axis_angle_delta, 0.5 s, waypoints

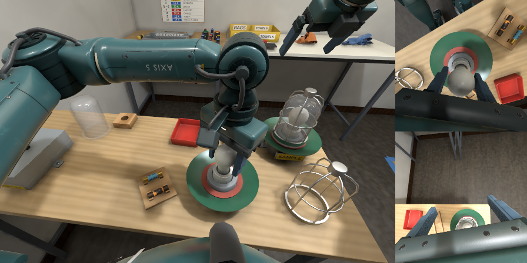R 608 -206 273, 52 10 -85, 21 -98 2, 110. L 346 -17 116, 0 1 -100, 63 78 0, 55. Base. Head 7 42. Camera 112 11 405, 74 10 -67, 13 -99 0

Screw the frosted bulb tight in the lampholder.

right position: 0.0 0.0 0.0
left position: 0.0 0.0 0.3; rotation: 0.01 -0.01 1.00 60.0
